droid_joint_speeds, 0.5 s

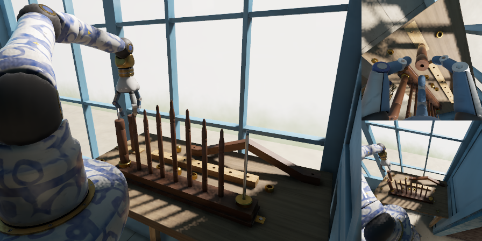R joints -57 63 -56 70 51 72 61, 570 279 175, 0 0 -100, 51 -86 0, 50, tips 0 -33 147, 29 16 147, -29 17 147. Torso joints 571. Base. Camera -115 -400 473, 79 51 -34, 53 -85 -4

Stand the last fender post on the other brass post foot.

[0.02, 0.08, 0.07, 0.03, 0.04, -0.12, -0.03, 0.92, 0.000, 0.037, -0.011, -0.041, -0.023, -0.016, 0.039, -0.023, -0.017, 0.000, 0.000, 0.000, 0.000]
